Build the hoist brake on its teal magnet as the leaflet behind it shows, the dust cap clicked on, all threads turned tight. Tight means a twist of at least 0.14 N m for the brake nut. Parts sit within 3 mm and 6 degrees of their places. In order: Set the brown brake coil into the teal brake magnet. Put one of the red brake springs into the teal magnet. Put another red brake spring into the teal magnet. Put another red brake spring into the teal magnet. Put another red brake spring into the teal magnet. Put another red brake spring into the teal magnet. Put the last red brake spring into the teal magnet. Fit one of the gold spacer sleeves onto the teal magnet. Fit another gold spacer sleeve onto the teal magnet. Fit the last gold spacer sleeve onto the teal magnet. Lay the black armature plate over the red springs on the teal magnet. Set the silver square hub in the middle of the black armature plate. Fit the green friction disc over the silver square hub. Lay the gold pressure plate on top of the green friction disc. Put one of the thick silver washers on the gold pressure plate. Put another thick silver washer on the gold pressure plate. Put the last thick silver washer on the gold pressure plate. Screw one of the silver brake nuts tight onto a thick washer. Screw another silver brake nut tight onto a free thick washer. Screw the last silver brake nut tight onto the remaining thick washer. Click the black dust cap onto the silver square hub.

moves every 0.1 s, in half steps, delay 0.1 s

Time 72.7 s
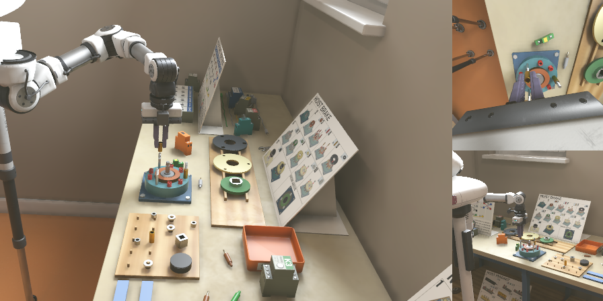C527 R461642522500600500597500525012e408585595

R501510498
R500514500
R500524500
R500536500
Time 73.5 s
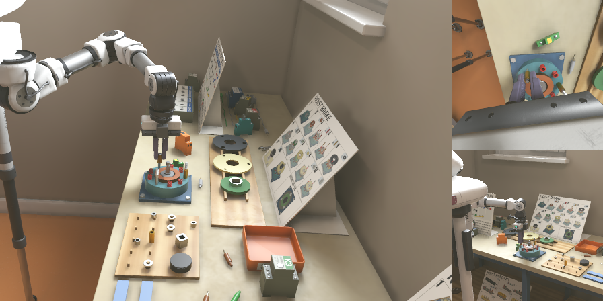C527 R461653522500600500597500525012e410590596

R500524500
hold
hold
R500500500500500500506
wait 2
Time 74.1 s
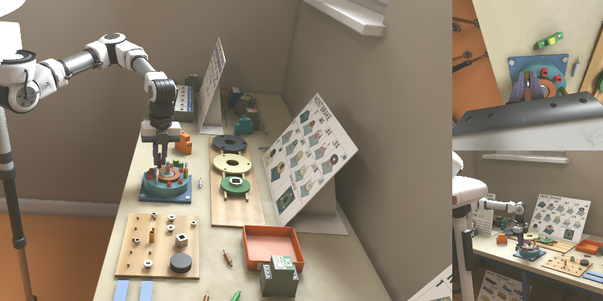C527 R461656522500600500597500525012e410591596

hold
hold
hold
R500498500
R500482500
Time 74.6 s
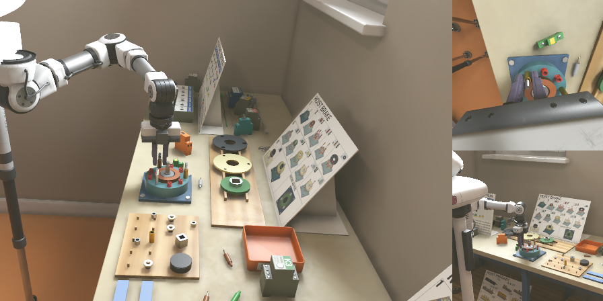C527 R461656522500600500597500525018e410591596

R501460498
R501432492
R501418477
R507436442500498500500
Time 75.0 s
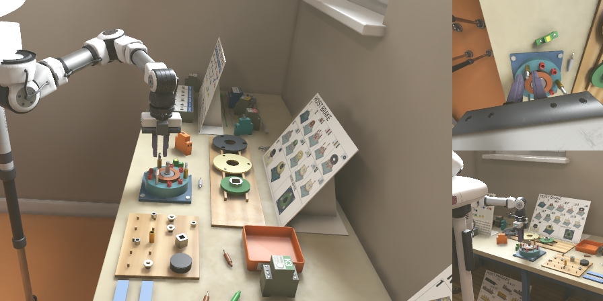C527 R461646521500600500597500525018e409588596

R509468411500498500505
R512490390500498500500
R511498387
R511500387500498500500
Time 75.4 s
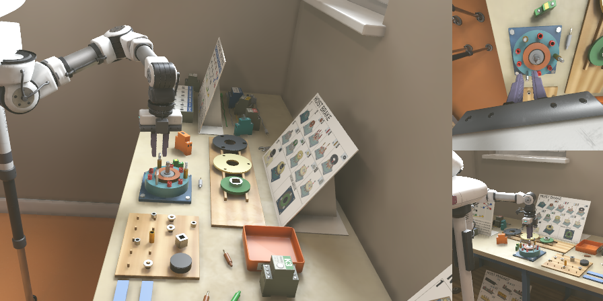C527 R463640502500600500597500526021e419582585

R512500388
R512500388500498500500
R511502387
R511502387498498499500
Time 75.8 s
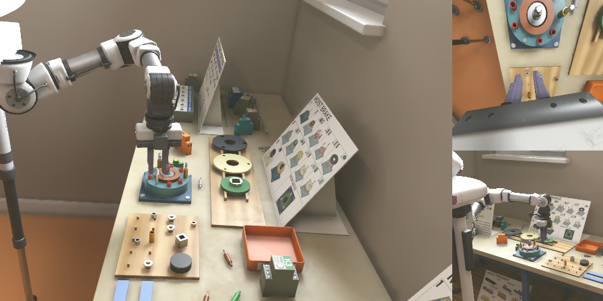C527 R465640479500600500596500527023e431580566

R510506389
R510518394498498499500
R510536400500498500500
R509562421
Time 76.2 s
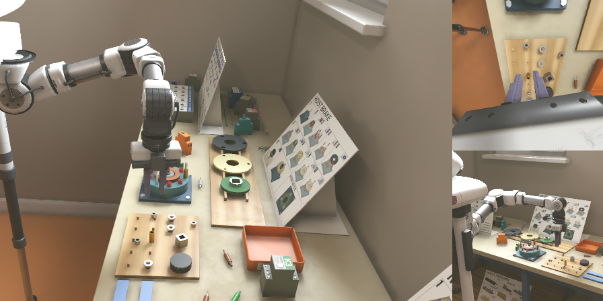C527 R467644454499600500596500529023e441583540

R505578446
R503572473
R502552490
R501526498
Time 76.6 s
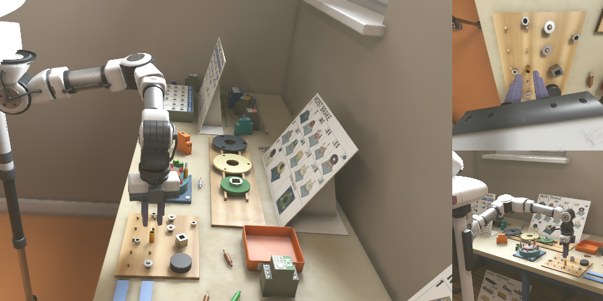C527 R468657447499600500596500529023e443590533

hold
R500500500
hold
R499502502500498500500
R499516502
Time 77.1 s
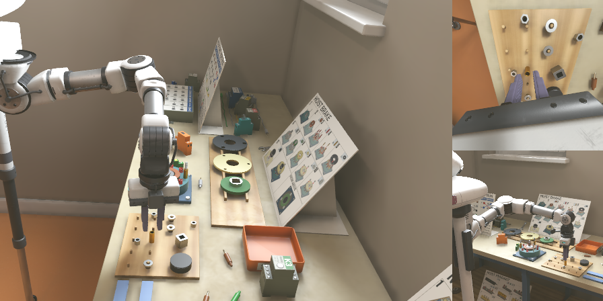C527 R468659446500600500596500529023e444591533

R500530500
R500534500
R500526500
R500514500
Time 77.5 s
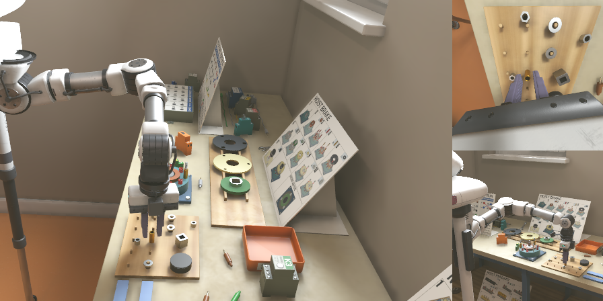C527 R468665447500600500596500530023e444594533

hold
hold
R500500500498500499487
hold
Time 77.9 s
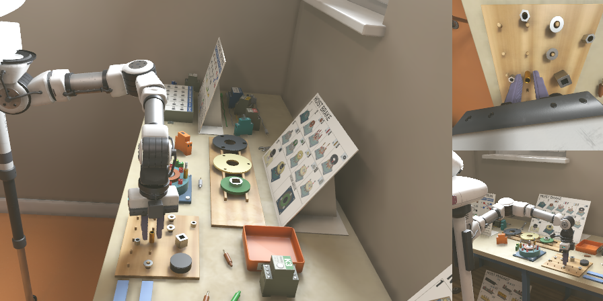C527 R468665447500600500596500530023e444594533

R500500500500500500500
hold
R500496500
R500482500
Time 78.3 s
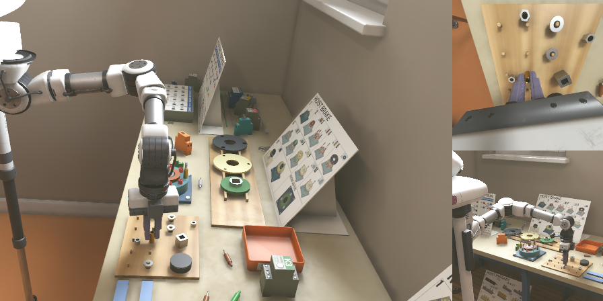C527 R468665447500600500596500530012e444594533

R501464503
R500438506
R498416514500502500500
R497406533
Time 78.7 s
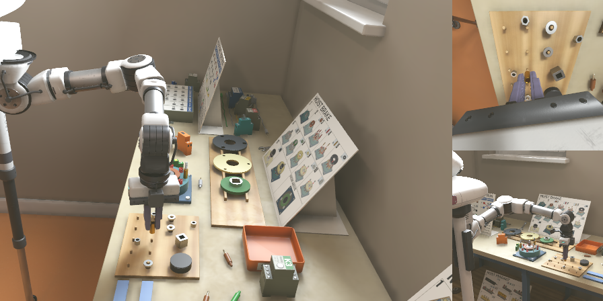C527 R468653448500600499596500529012e443588535

R495412554500502500500
R492432577500502500500
R490452591
R490472602502502501500
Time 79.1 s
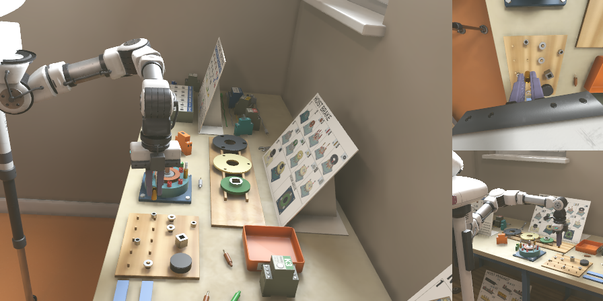C527 R467640460500600499596500528012e439581544

R490486606502502501500
R488496606
R488500606500502500500e459510593
R489504604e457516586
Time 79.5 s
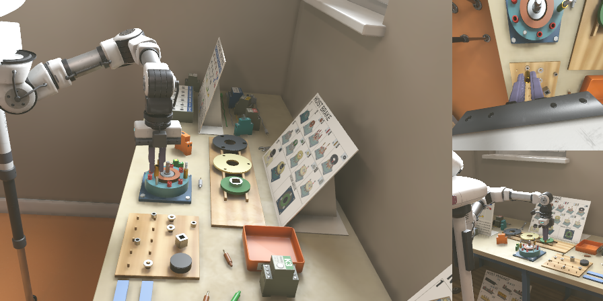C527 R464637484501600499596499526012e430580568

R490512596501502503500e457516577
R493522564501502503500e468510551
R498526532e485510526
R500520511
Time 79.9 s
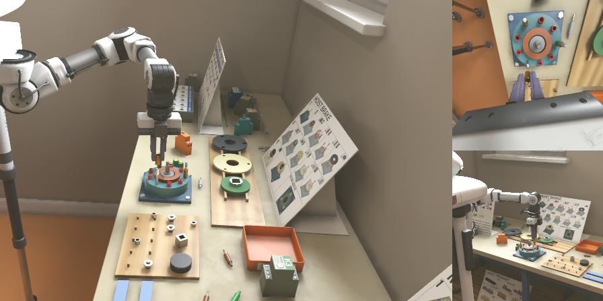C527 R463640498500600499597500525012e423582580

hold
hold
hold
R499504497
R499508497
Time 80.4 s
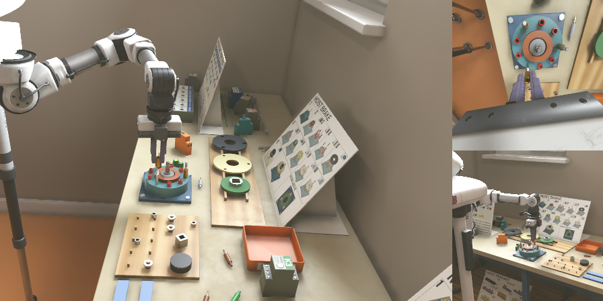C527 R463642499500600500597500525012e423583580

R501510498
R500514500
R500524500
R500534500
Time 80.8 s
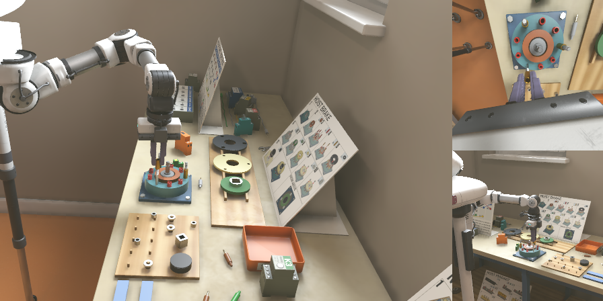C527 R463644498500600500597500525012e424584580

R500540500
R500542500
R500542500
R500538500498502499500
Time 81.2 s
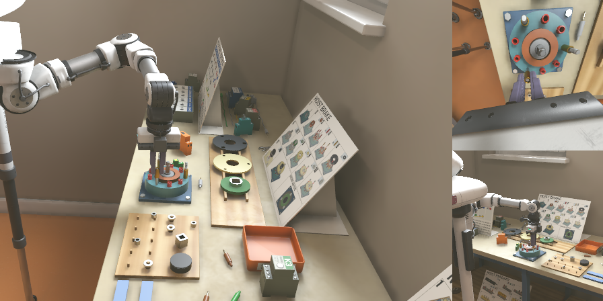C527 R463652498500600500597500525012e425588580

R500524500
hold
hold
R500500500500500500506
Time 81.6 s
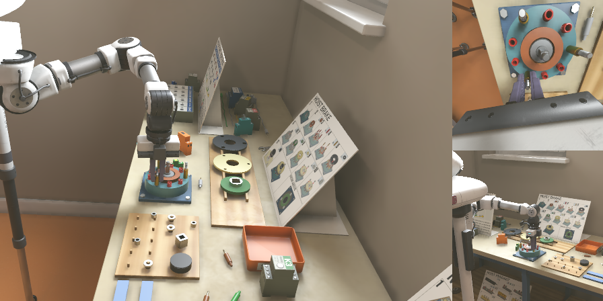C527 R463656498500600499597500524012e425590581

hold
hold
hold
R500498500
R500480500
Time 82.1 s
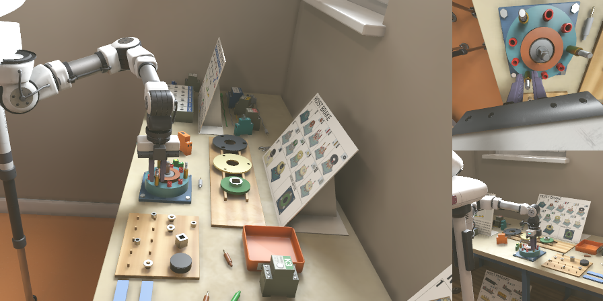C527 R463656498500600499597500524018e425590581

R502458501
R506430511
R515416526503502499500
R533436555500504500500
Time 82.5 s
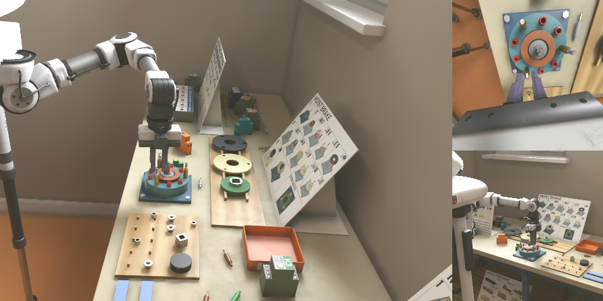C527 R464644501500600500597500524018e422584581

R549470584500506500495
R558494600
R559500603502506501500
R560500601502506501500
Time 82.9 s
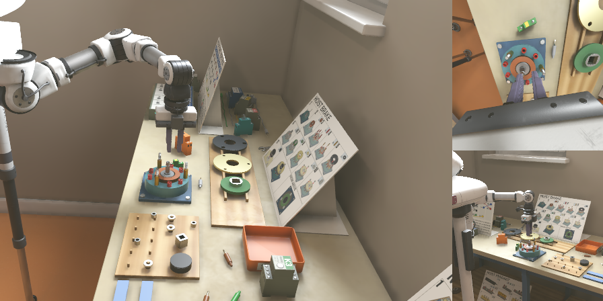C527 R475640519500600499598500520013e417585588

R560500601500506500500
R560500601500506500500
R559502603501506498500
R560502601
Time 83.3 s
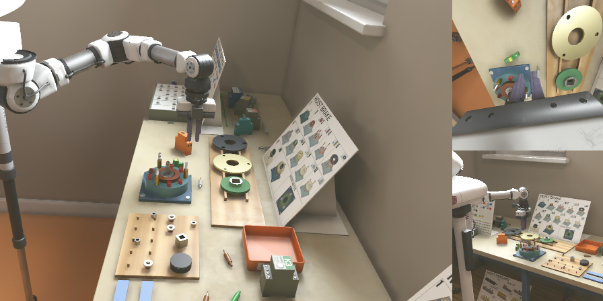C527 R488640540500600499599500516013e414588592

R560500601501504498500
R560500601500506500500
R560500601502506501500
R560500601503506499500
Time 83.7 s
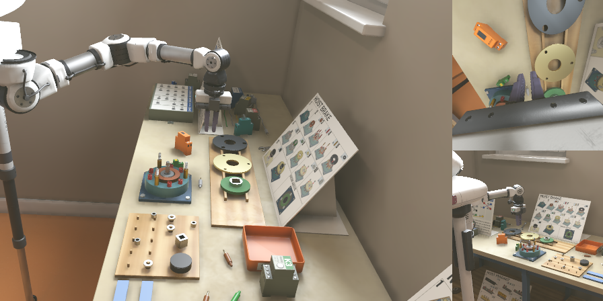C527 R500640561500600499599501512013e415591592

R560502599501506498500
R558516598501506498500
R556532593
R547560574503506499500
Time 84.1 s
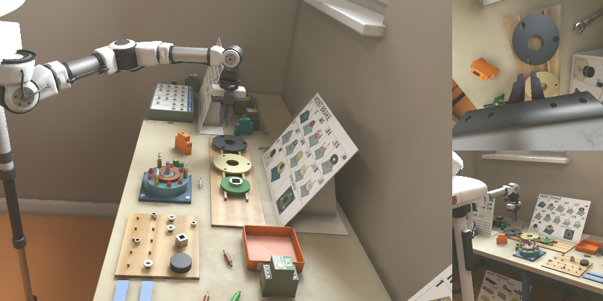C527 R512643581500600499600500509013e422595586

R533578551
R519576527501504498500
R509554510501502498500
R502528501
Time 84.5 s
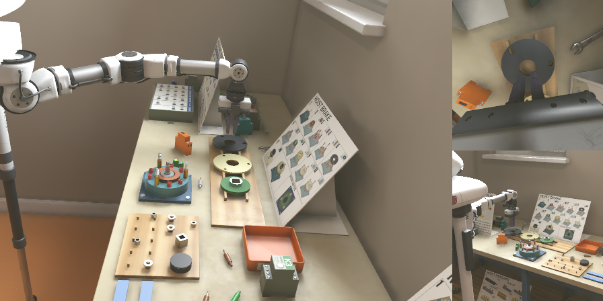C527 R516657589500600500600500506013e426603583

R501510498
R500502500500500500500
hold
hold
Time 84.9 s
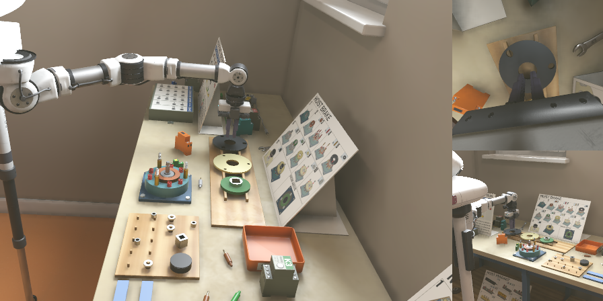C527 R517659589500600500600500505013e426603583

R500516500500502500500
R502532501500504500500
R502534501
R502524501
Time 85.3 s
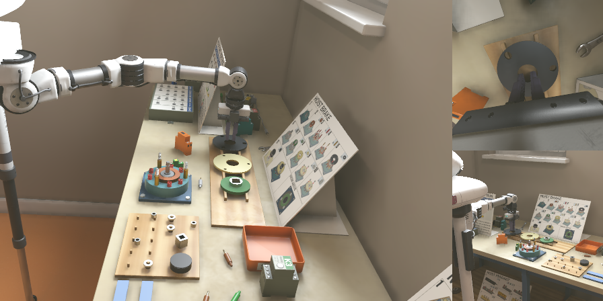C527 R517663589500600500600500504013e426606583

R500512500
R500506500500500500513
R500502500500498500500
R500502500500496500500
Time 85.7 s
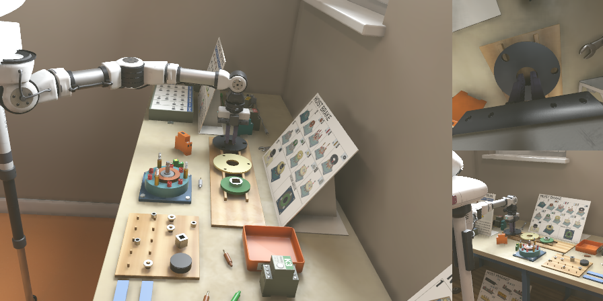C527 R517665589500600500600500504019e426606583

hold
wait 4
R500498500
R500482500
R498458499
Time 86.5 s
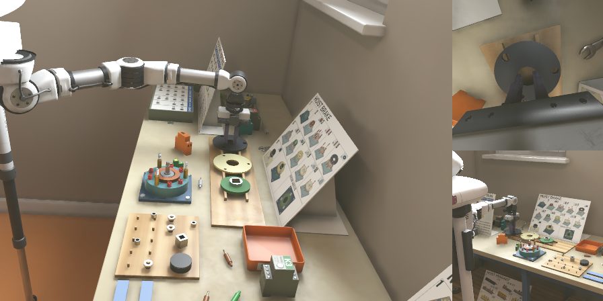C527 R517665589500600500600500505022e426606583

R495426491
R487404479
R475404457
R464418441
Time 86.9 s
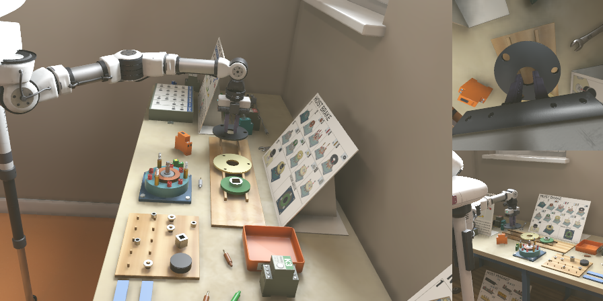C527 R515651586500600500600500505022e425600584

R455440422
R448460413500498500500
R442478406
R443488404
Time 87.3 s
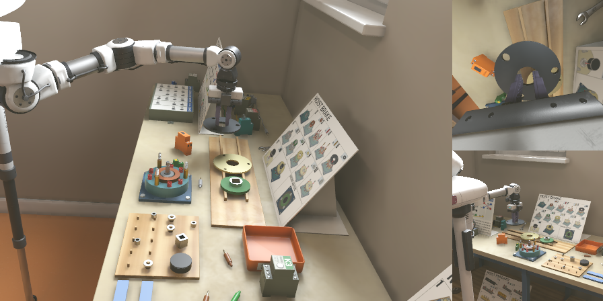C527 R504640568501600500600499506022e416591591

R441494403
R442496402
R441496403
R443496402
